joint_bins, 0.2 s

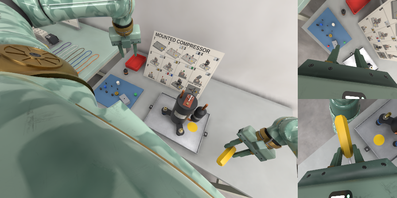R joints 50 32 -62 87 120 -119 99, 386 -157 128, -42 20 -89, 23 97 11, 32. L joints 53 87 -48 127 114 -111 -53, 355 425 316, 12 14 -98, 80 -60 1, 46. Torso joints 404. Base. Head 44 59. Camera 94 47 665, 37 36 -86, 69 -72 0

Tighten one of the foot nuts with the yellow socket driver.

120 132 139 133 134 137 140 1 141 100 123 126 153 103 167 107 128 128 128 128 128 128
